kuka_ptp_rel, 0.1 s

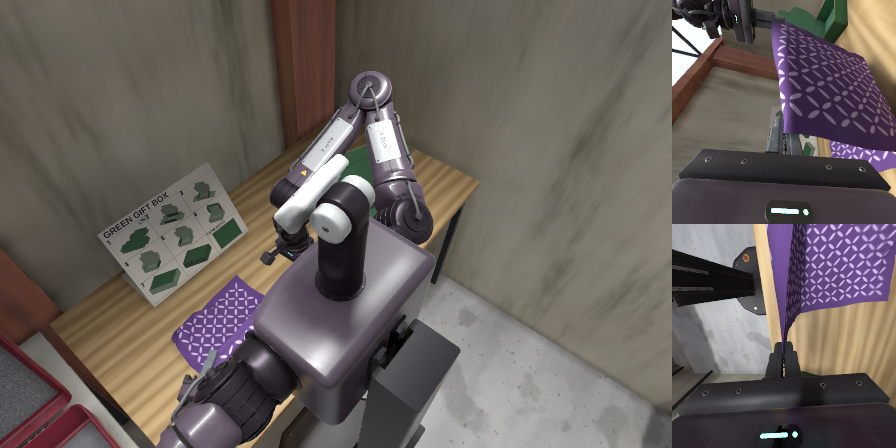R joints 121 38 -125 139 -63 13 95, 283 -141 1096, -12 0 -99, 99 -1 -12, 2. L joints 34 86 -111 124 38 32 -41, 306 153 1064, 54 -84 -9, -17 0 -99, 2. Torso joints 886. Base. Camera -177 302 2073, 40 -50 -77, -77 -64 1

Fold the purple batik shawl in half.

R: PTP_REL {A1 -0.54, A2 0.07, A3 -0.38, A4 0.28, A5 0.30, A6 -0.56, A7 0.04}
R: GRIP(4.2)
L: PTP_REL {A1 -0.58, A2 -0.33, A3 -0.38, A4 -0.30, A5 0.60, A6 0.25, A7 -0.46}
L: GRIP(0.3)
